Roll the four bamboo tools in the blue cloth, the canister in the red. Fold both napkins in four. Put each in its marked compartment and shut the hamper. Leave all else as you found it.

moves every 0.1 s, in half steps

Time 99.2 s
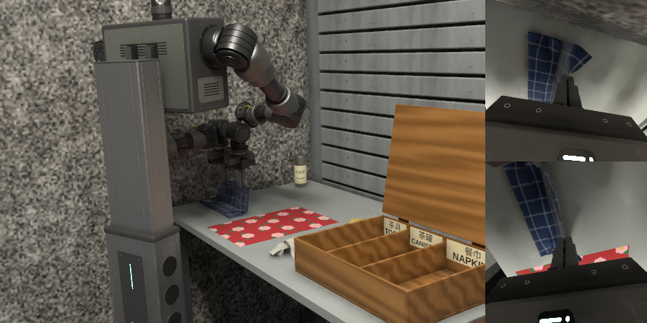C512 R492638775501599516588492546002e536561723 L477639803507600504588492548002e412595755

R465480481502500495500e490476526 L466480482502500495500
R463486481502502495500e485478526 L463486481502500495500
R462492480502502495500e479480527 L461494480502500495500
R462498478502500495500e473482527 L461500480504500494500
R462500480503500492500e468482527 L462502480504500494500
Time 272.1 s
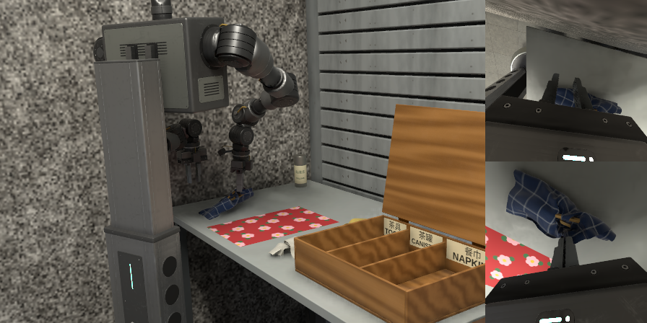C512 R491643776492600503529500596002e533544736 L445636795500600500588500548028e400599734

hold
hold
hold
hold
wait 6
L501500493500508500500
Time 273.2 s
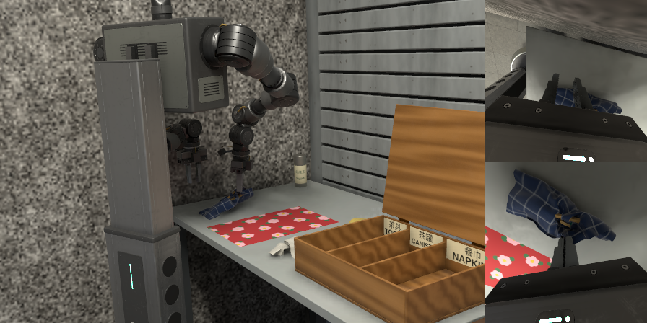C512 R491643776492600503529500596002e533544736 L445636795500600500588500548028e400599734

L503500488500516500500
L504500481500526500500
L506500475501530502500
L507500473501534502500
L506500473502534499500
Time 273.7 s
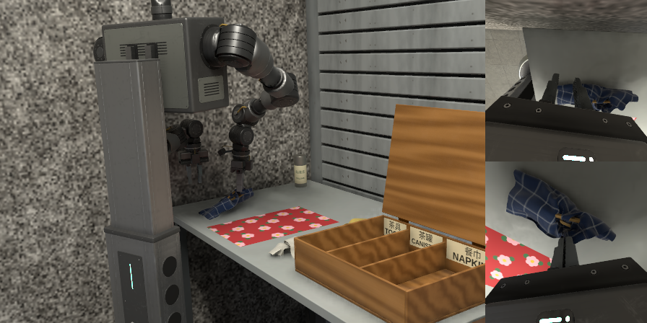C512 R491643776492600503529500596002e533544736 L447636789499600501596500527028e399599731

L507500473502534499500
L507502473502534499500
L507504473500534500500
L509508472500534500500
L512508473502534499500
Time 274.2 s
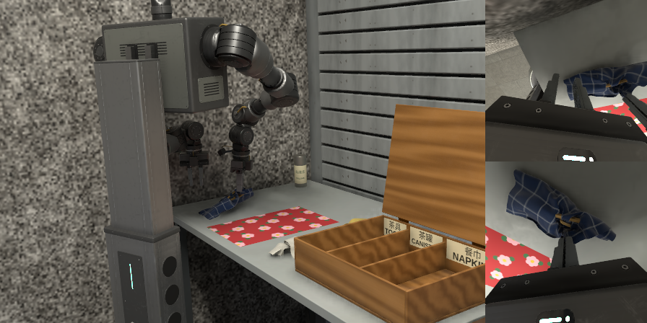C512 R491643776492600503529500596002e533544736 L449637782500600502600500497028e398599727

L510510474502534499500
L510510474502532499500
L510512474502532499500
L510512474502534499500
L510510474502534499500
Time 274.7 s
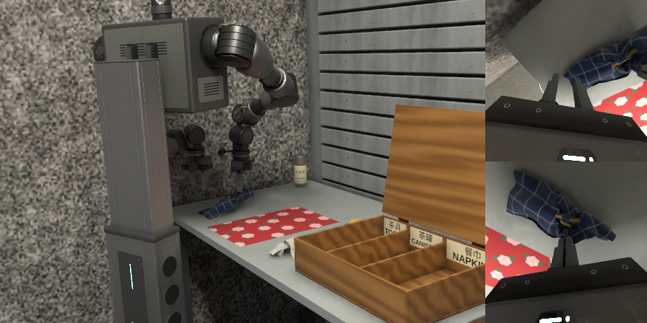C512 R490643776492600503529500596002e533544736 L451639776502600504595499470028e395599724

L509510472502534499500e494500487
L511510471502534499500e495500489
L512510473502534499500e494500492
L510510474502532499500
L509510476502530499500
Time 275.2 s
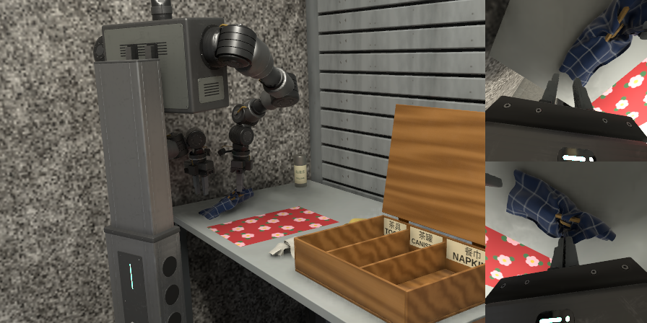C512 R491643776492600503529500596002e533545736 L454642769504600505580500440028e393599722

L508510479501526497500
L505508482499520498500
L503504488500514500500
L504500494
hold
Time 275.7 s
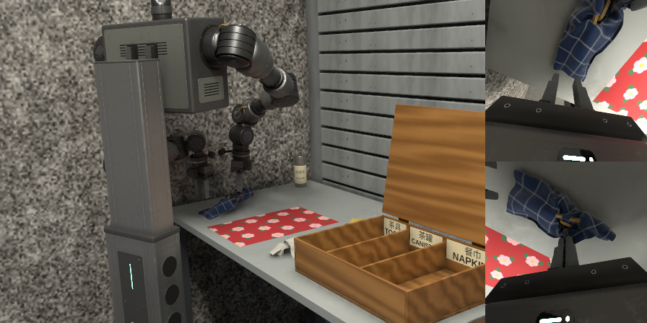C512 R491643776492600503529500596002e533545736 L456644765505600505569500428028e391599722

hold
L500500500
hold
hold
hold
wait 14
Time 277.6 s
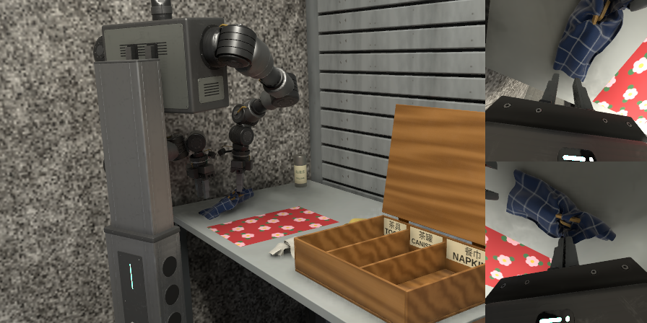C512 R491643776492600503529500596002e533545736 L456644765505600505569500428028e391599722

hold
hold
hold
hold
hold
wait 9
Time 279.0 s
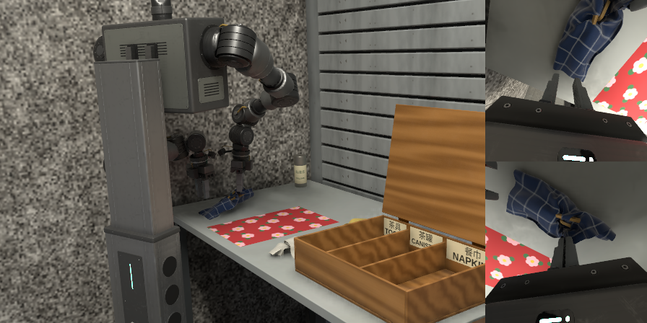C512 R491643776492600503529500596002e533545736 L456644765505600505569500428028e391599722

hold
hold
hold
hold
hold
hold
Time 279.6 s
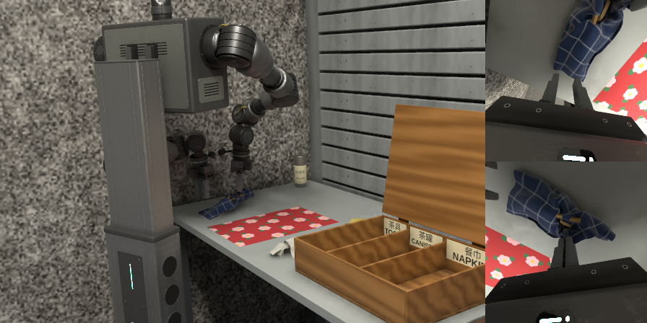C512 R491643776492600503529500596002e533545736 L456644765505600505569500428028e391599722

hold
hold
hold
hold
hold
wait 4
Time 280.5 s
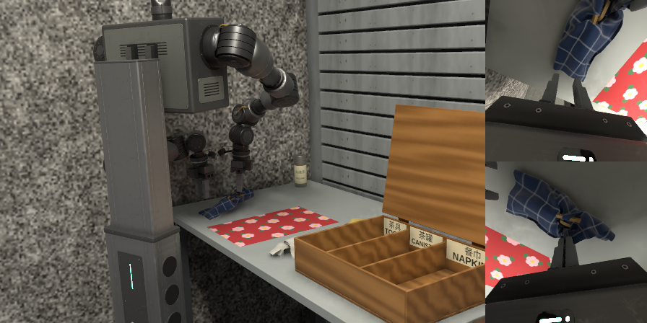C512 R491643776492600503529500596002e533545736 L456644765505600505569500428028e391599722

L502502499500502500500
L506508493498504501500
L511516486497506503500
L519524478496508506500
L522532475496508506500
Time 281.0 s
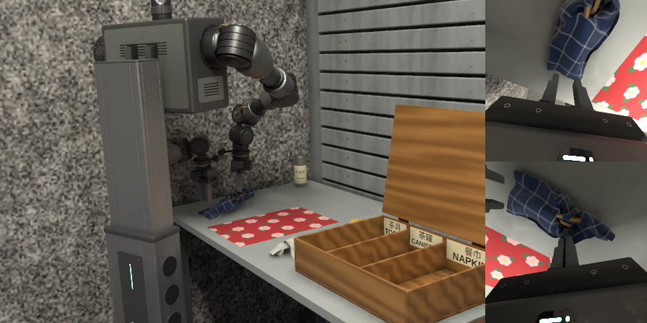C512 R490643776492600503529500596002e533545736 L459648762502600503566500425028e392599724

L522538475495508504500
L519542478495508504500
L511540486
L502538495498502501500
L499530498
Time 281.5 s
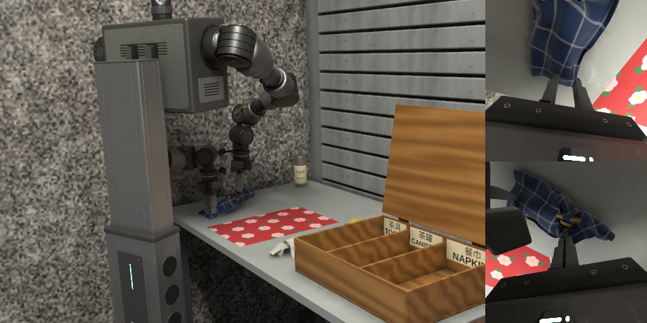C512 R491643776492600503529500596002e533545736 L462658758500600500562500422028e392600732

L500522500
hold
hold
hold
L499500498
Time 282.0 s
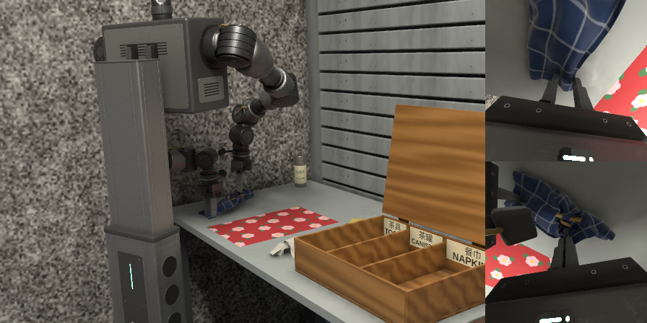C512 R491643776492600503529500596002e533545736 L462660758500600500562500422028e392600734

hold
L500506500
L500514500
L500516500
L498512501
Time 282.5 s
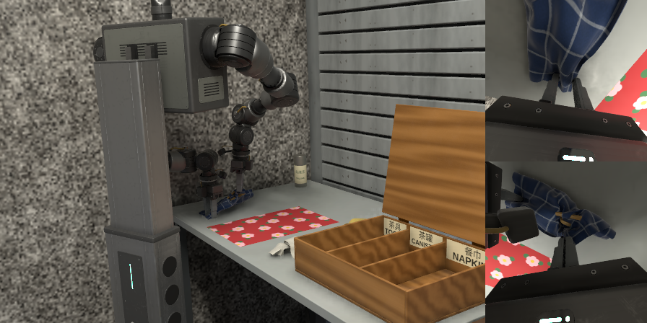C512 R490643776492600503529500596002e533545736 L462661758500600501562500422028e391600736

hold
hold
hold
L498512501497500499492
L500508500
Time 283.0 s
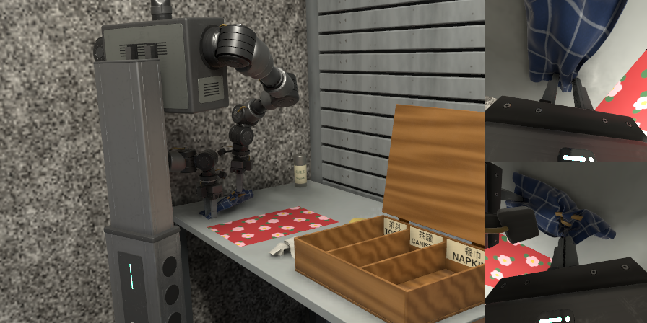C512 R490643776492600503529500596002e533545736 L462661758500600501562500422027e391600736

L499506498
L499506498498500501492
hold
L501504497498500501494
hold
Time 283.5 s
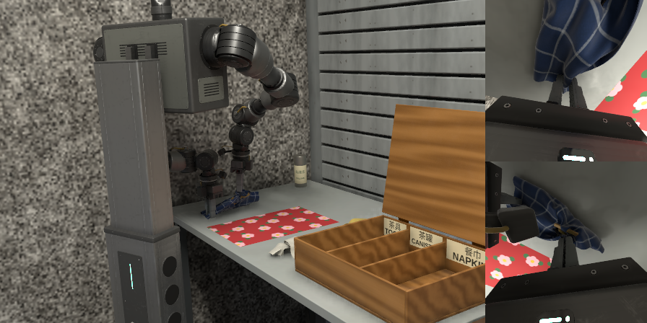C512 R490643776492600503529500596002e533545736 L462661758500600500563500422013e391600736

L499504498499500498494
hold
L499506498498500501495
hold
hold
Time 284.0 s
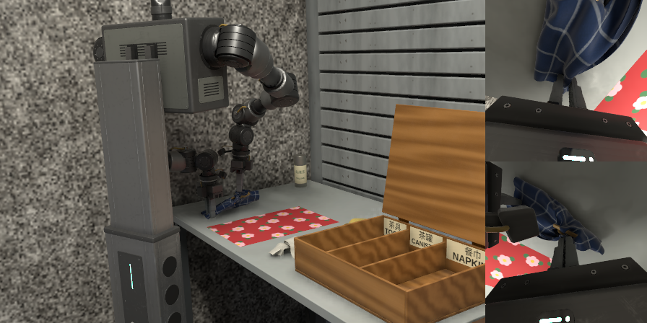C512 R490643776492600503529500596002e533545736 L462661758500600500563500422012e391600736

L500504500
hold
hold
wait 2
L499506498
hold
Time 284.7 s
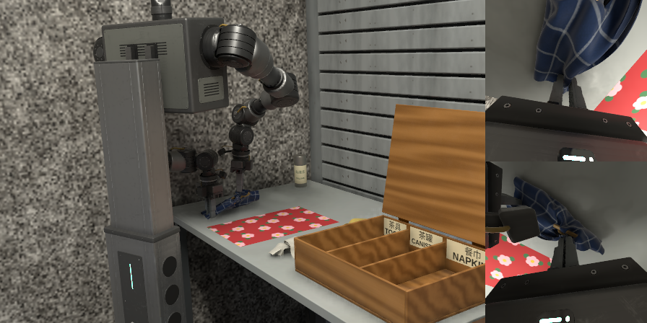C512 R490643776492600503529500596002e533545736 L462661758500600500563500422012e391600735

hold
hold
hold
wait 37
L497500499500500500516
L497494499
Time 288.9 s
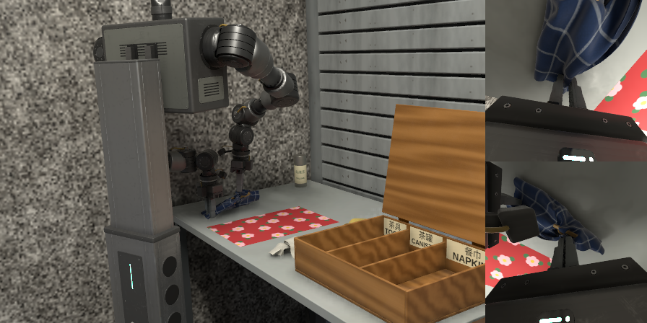C512 R490643776492600503529500596002e533545736 L462661758500600500563500422012e391600735

L497488499
L497482497
L493472494
L489466490
L488464488
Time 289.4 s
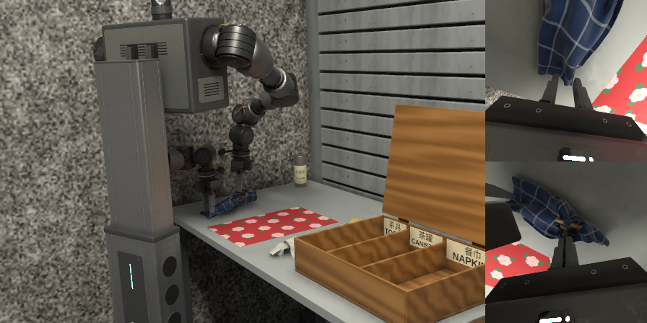C512 R491643776492600503529500596002e533545736 L460656757500600500563500422028e391599729

L485470487
L491480491
hold
hold
hold
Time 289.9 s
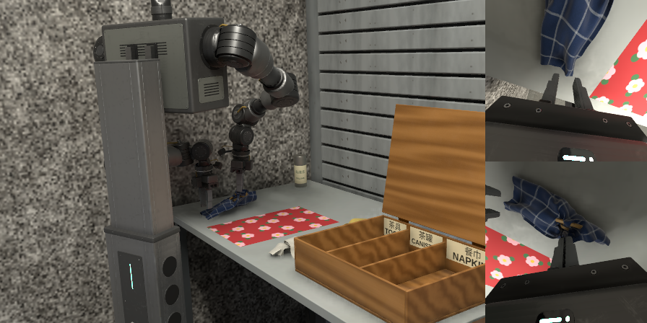C512 R491643776492600503529500596002e533545736 L459651755500600500563500422028e391599725

hold
hold
hold
hold
hold
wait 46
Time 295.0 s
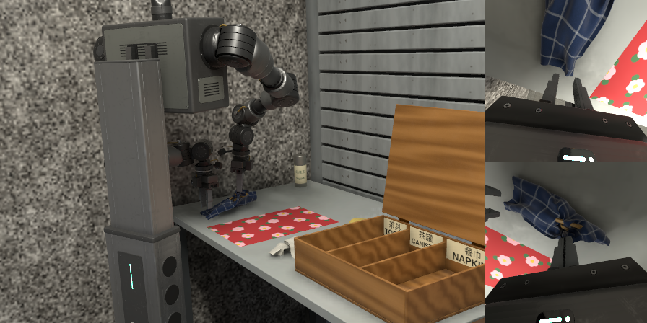C512 R491643776492600503529500596002e533545736 L459651755500600500563500422028e391599725

hold
hold
hold
hold
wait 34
L505510502500498500506
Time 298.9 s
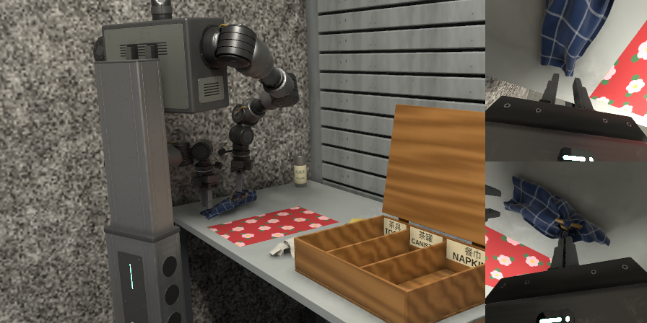C512 R491643776492600503529500596002e533545736 L459651755500600500563500422028e391599725

L511522504500496500500
L511528506500496500500
L509528505
L505528502499498498500
L502526499
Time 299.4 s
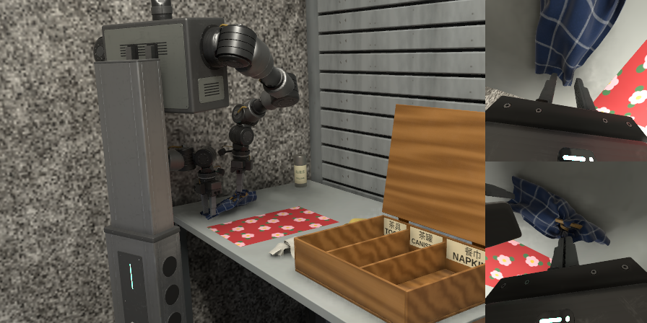C512 R491643776492600503529500596002e533545736 L461659756500600500565500424034e390600732

L501516497
hold
L500500500500500500500
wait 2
L500500500
L500504500
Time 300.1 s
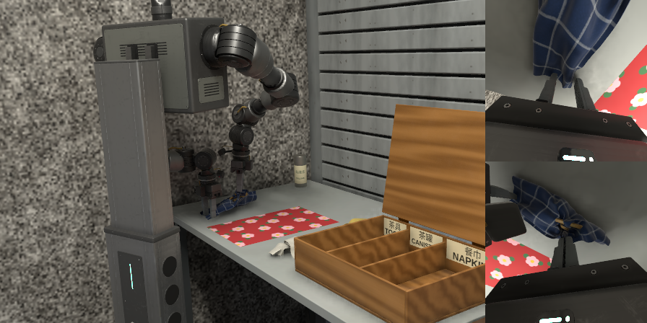C512 R491643776492600503529500596002e533545736 L461660756500600500565500424034e390600733

L500510500
L500510500
L500506500
hold
hold
L500504500500500500466
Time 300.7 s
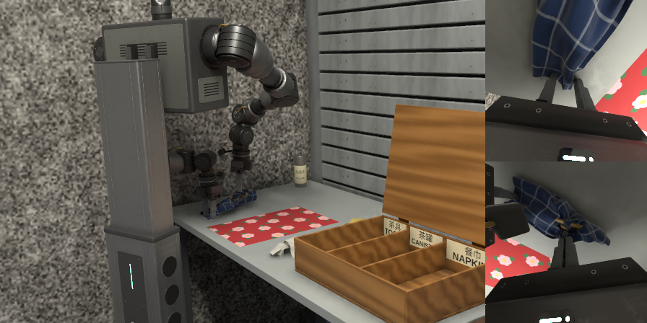C512 R490643776492600503529500596002e533545736 L461661756500600500565500424034e389600735

hold
hold
hold
L499502498
hold
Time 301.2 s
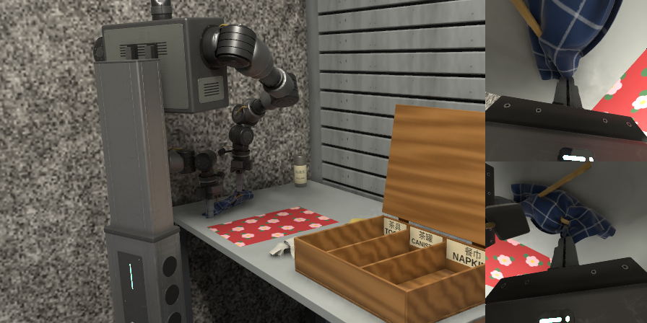C512 R490643776492600503529500596002e533545736 L461661756500600501565500424002e389600735

hold
hold
L499504498
hold
hold
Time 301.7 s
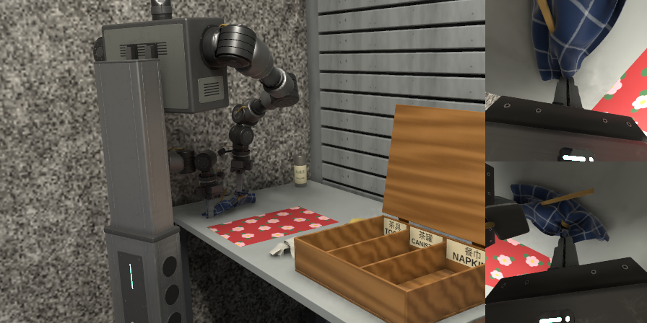C512 R490643776492600503529500596002e533545736 L461661756500600501565500424002e389600735

hold
hold
hold
L499502498
hold
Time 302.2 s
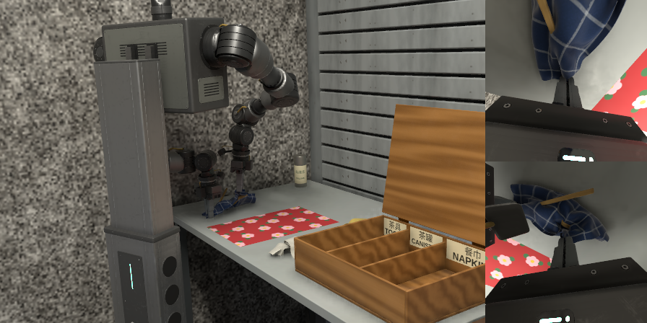C512 R490643776492600503529500596002e533545736 L461661756500600501565500424002e389600735

hold
L498490501
L497474503
L496454511
L495442522
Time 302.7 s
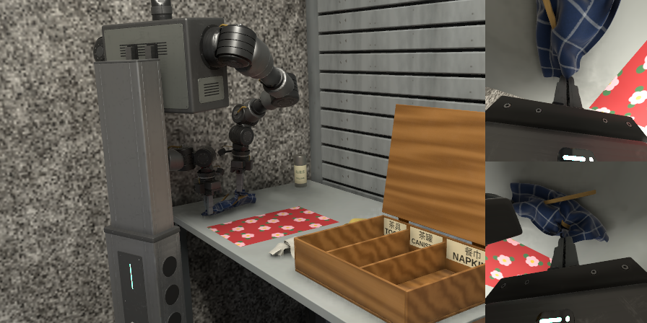C512 R490643776492600503529500596002e533545736 L461656757501600500565500424002e391600730

L488440532
L483444540
L479456547
L481470546
L488484532
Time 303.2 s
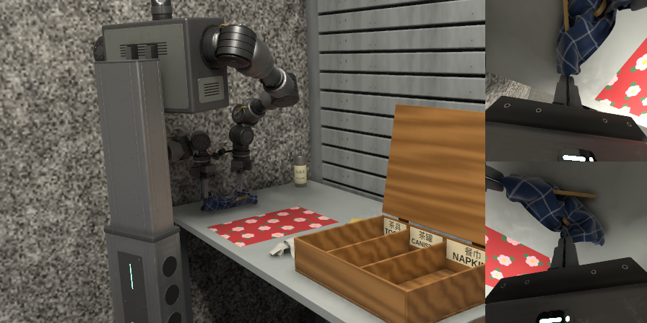C512 R491643776492600503529500596002e533545736 L457644766500600500565499424002e398598722

L495494513
hold
hold
hold
hold
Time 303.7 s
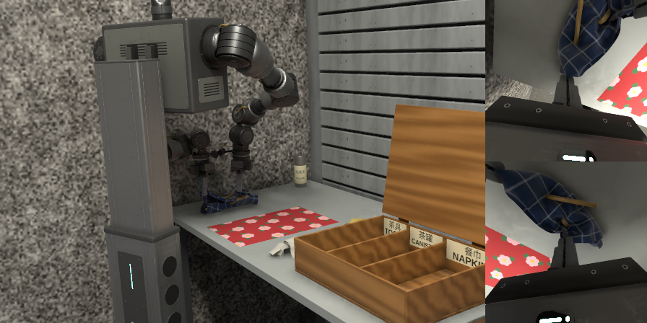C512 R491643776492600503529500596002e533545736 L456643769500600500565500424002e398598722

hold
hold
hold
hold
hold
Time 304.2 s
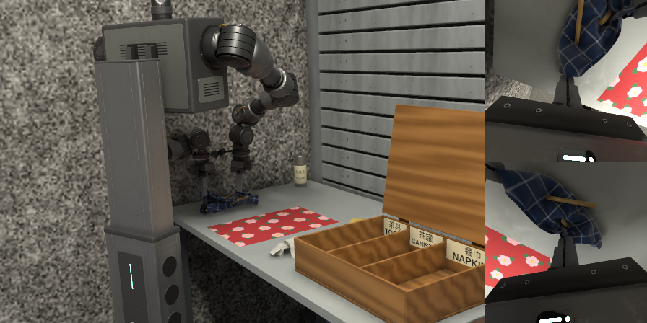C512 R491643776492600503529500596002e533545736 L456643769500600500565500424002e398598722

hold
hold
hold
R501498502 L500498500
R502496505 L498496501
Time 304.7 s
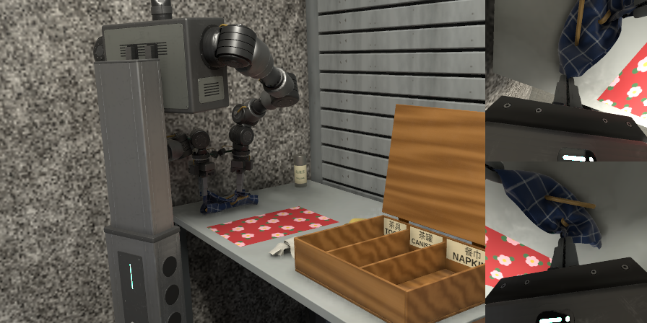C512 R491643776492600503529500596002e533544736 L456643769500600500565500424002e398598722

R504494509 L497496499
R504494509 L497496499
R504496509 L498494501
R504496509 L498494501
R504494509 L500496500e496500502
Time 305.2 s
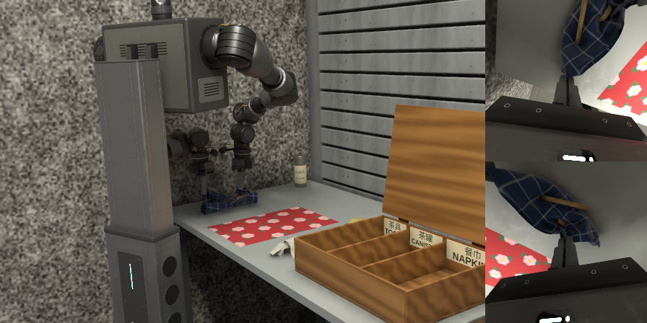C512 R492642779492600503529500596002e533543737 L455642769500600500565500424002e399598721

R504494509 L500496500e494500505
R505494511 L498494501e494500505
R505494511
R504494509 L497496499
R504494509 L498494501
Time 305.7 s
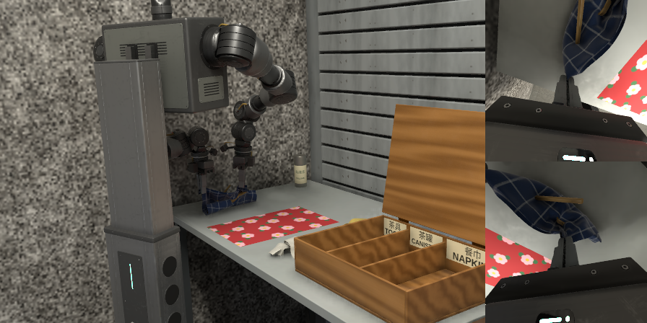C512 R493640781492600503529500596002e532542738 L455641769500600500565500424002e397598721

R504494509 L498494501
R505494511 L498494501
R505494511 L498496501
R504494509 L498496501
R504494509 L497494499
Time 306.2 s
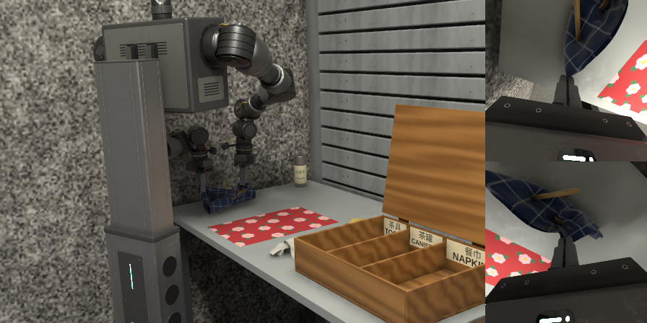C512 R494639784492600503529500596002e531541739 L454639769500600500565500424002e398598721

R506494508 L497494499
R506494508 L498494501
R504496509
R504496509 L500496500
R504494509
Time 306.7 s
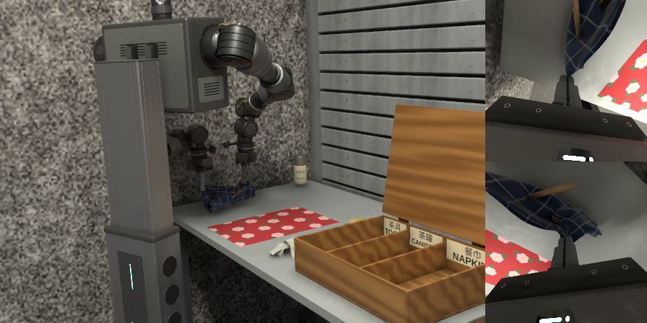C512 R495638786492600503529500596002e530540740 L454638769500600500565500424002e398598720

R504494509
L500498500
hold
hold
hold
hold
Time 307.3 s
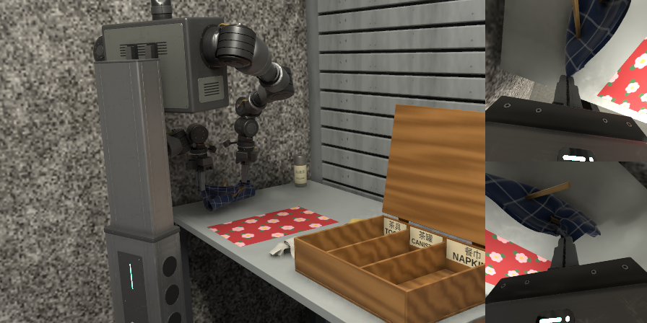C512 R496637787492600503529500596002e530539740 L454638769500600500565500424002e399598720

hold
R499510494 L500506500
R498522490 L501510502
R499528487 L501512502
R499526487e498510496 L501512502
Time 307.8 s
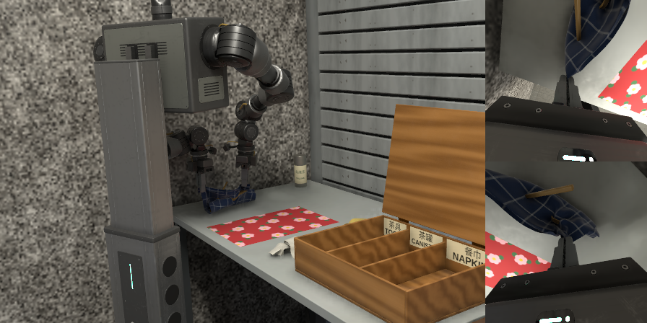C512 R496641786492600503529500596002e529541739 L454640770500600500565500424002e398598721

R498526486 L501514502
R498526486 L503514503
R498528486 L503512503
R499526487 L501512502
R499516492
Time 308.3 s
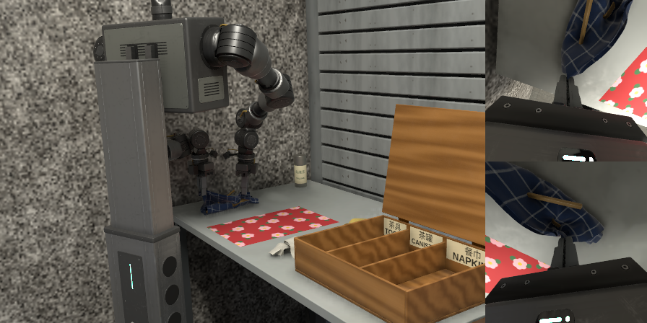C512 R495648782492600503529500596002e529545737 L455643770500600500565500424002e397598723

L500502500
hold
hold
R502498499500500500540
R503498497500500500540
R502496495500500500540
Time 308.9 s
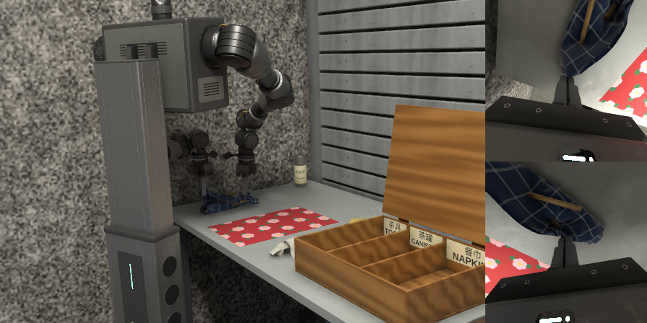C512 R495648782492600503529500596007e529546737 L455643770500600500565500424002e397598723

R504492494500500500537
R506482495
R508472494
R507462497
R508456499
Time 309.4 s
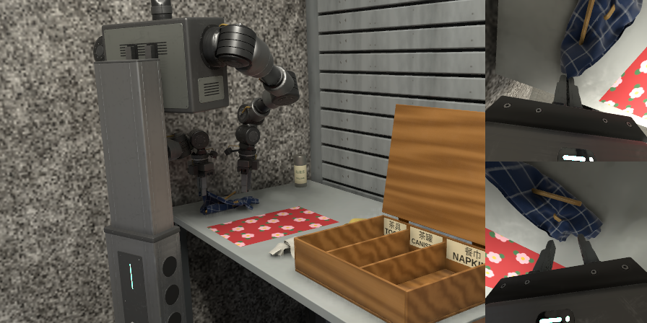C512 R497643780492600503529500596044e534542736 L455643770500600500565500424002e397598723

R512458501
R511466500
R506480499
R502492499
hold
